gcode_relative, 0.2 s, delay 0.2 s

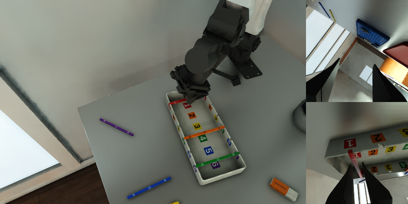R 322 -169 37, 49 -2 -87, 2 100 -1, 24. L 271 333 139, 89 -19 -40, 2 92 -40, 75. Camera 528 177 584, -15 -55 -82, -95 31 -4

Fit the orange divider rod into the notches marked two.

T1 G91 G1 X-0.6 Y23.3 Z12.6 A0.1 B-0.1 C0.0 S24.0
